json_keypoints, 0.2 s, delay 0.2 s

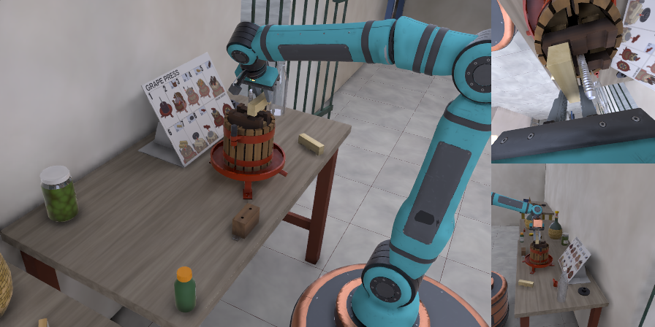R 567 17 263, 17 -50 -85, 95 33 0, 23. Camera -297 900 837, 61 -58 -55, -67 -74 4
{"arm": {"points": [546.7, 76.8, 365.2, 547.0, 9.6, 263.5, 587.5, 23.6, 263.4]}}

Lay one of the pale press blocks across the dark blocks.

{"arm": {"points": [555.2, 60.6, 355.1, 565.4, -4.2, 254.1, 584.2, 2.5, 253.7]}}
